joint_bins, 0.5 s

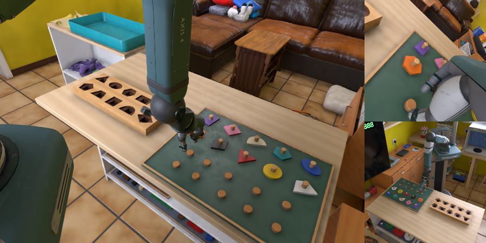R joints 53 54 125 -37 0, 343 -354 57, 0 0 -100, 60 -80 0, 21, tips 15 22 124, 15 72 125, 6 43 74. Torso joints 729. Base. Camera -133 -208 559, 74 -18 -64, -20 -98 5

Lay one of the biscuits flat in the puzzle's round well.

128 135 124 125 128 55 128 128 128 128 128 128 128 128 128 128 128 128 128
